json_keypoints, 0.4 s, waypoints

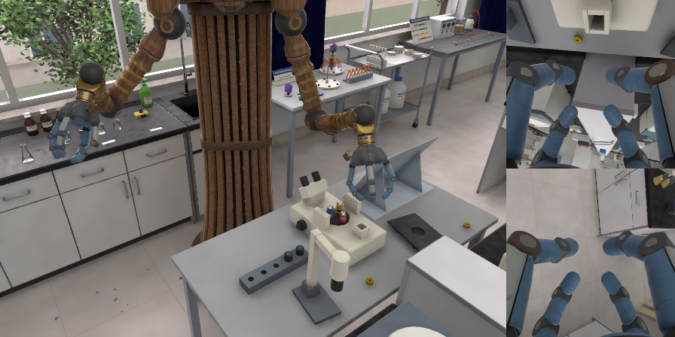R 622 -520 468, 67 -21 -71, -20 -98 10, 50, tips 0 -35 179, 35 0 179, 0 35 179, -35 0 179. L 613 482 266, 52 8 -85, -83 28 -49, 60, tips 0 40 179, 40 0 179, 0 -40 179, -39 0 179. Base. Camera 1730 33 1073, -85 2 -52, 4 100 -2
{"right": {"points": [541.4, -494.3, 553.3, 629.3, -485.2, 464.7, 615.5, -553.8, 472.0], "thumb": [0.0, -34.9, 178.9], "index": [35.0, 0.0, 178.5], "middle": [0.0, 35.0, 178.5], "ring": [-34.8, 0.0, 178.6]}, "left": {"points": [550.5, 472.4, 367.6, 580.4, 492.7, 246.4, 646.4, 470.5, 285.2], "thumb": [0.0, 39.5, 178.8], "index": [39.6, 0.0, 179.0], "middle": [0.1, -39.8, 178.8], "ring": [-39.4, 0.2, 178.9]}, "base": [0.0, 0.0, 0.000]}

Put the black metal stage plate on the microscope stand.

{"right": {"points": [541.3, -494.2, 553.5, 629.2, -485.3, 465.0, 615.5, -553.5, 472.2], "index": [35.2, 0.0, 178.5], "middle": [0.0, 35.1, 178.5], "ring": [-34.4, 0.0, 179.4]}, "left": {"points": [552.4, 501.2, 362.0, 592.3, 515.4, 242.9, 654.0, 527.0, 291.4], "thumb": [0.0, 39.1, 178.8], "index": [40.1, -0.1, 179.3], "middle": [0.1, -39.4, 178.9], "ring": [-39.0, 0.0, 178.4]}}
